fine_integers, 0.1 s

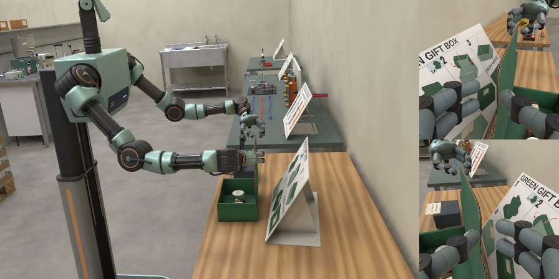R 670 -137 1063, 31 90 -31, 95 -30 10, 16, tips 0 -18 144, 12 15 146, -12 15 146. L 669 130 1063, 31 -89 -32, -95 -30 -10, 20, tips 0 19 146, 12 -18 147, -12 -18 147. Base. Camera 733 -1478 1599, -16 93 -32, 99 14 -7
67027,-13665,106345,-16734,-13327,-13070,1617,0,-1812,14439,1152,1516,14580,-1151,1515,14580,66937,13024,106296,16787,-13319,13048,1989,0,1919,14553,1152,-1778,14650,-1152,-1782,14661,0,0,0

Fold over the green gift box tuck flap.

67015,-12181,106102,-16736,-13329,-13067,2035,0,-1873,14498,1151,1802,14698,-1152,1801,14698,66905,11712,106020,16715,-13352,13171,2001,0,1907,14579,1152,-1808,14660,-1152,-1814,14671,3,-8,5
